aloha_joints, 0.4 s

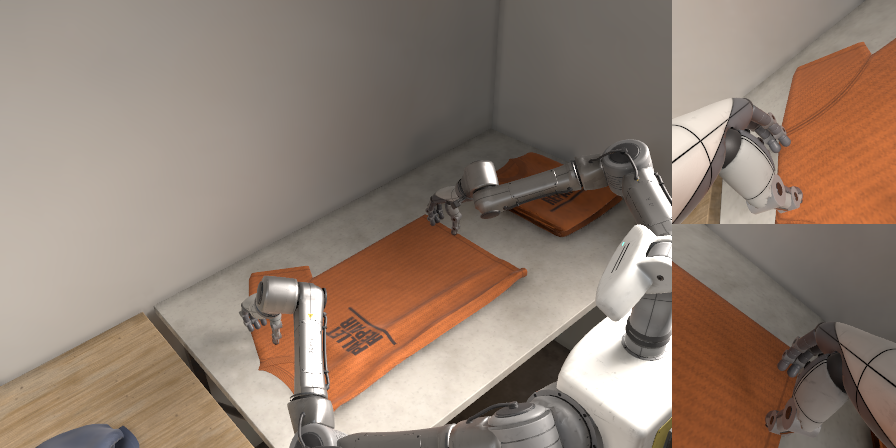R joints 85 61 -95 92 62 -46 65, 791 -290 40, 1 0 -100, 100 1 1, 54, tips 13 16 134, 25 86 135, 6 86 135, -11 86 132. L joints 50 41 -28 88 38 -81 35, 786 305 41, 1 0 -100, -100 0 -1, 54, tips 13 -16 134, 25 -86 135, 7 -86 135, -11 -86 131. Torso joints 575. Base. Camera -274 799 1195, 66 -45 -60, -61 -79 -8
[0.867, 0.720, -0.494, 1.543, 0.671, -1.415, 0.607, 0.52, 0.013, -0.016, 0.134, 0.025, -0.086, 0.135, 0.007, -0.086, 0.135, -0.011, -0.086, 0.131, 1.479, 1.072, -1.661, 1.601, 1.076, -0.801, 1.130, 0.52, 0.013, 0.016, 0.134, 0.025, 0.086, 0.135, 0.006, 0.086, 0.135, -0.011, 0.086, 0.132, 0.575, 0.000, 0.000, 0.000]

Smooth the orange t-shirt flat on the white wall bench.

[0.843, 0.703, -0.507, 1.516, 0.644, -1.366, 0.603, 0.52, 0.013, -0.015, 0.134, 0.025, -0.086, 0.136, 0.007, -0.087, 0.135, -0.012, -0.087, 0.131, 1.451, 1.048, -1.683, 1.572, 1.032, -0.762, 1.161, 0.53, 0.013, 0.015, 0.133, 0.025, 0.086, 0.135, 0.007, 0.085, 0.135, -0.011, 0.086, 0.132, 0.576, 0.000, 0.000, 0.000]
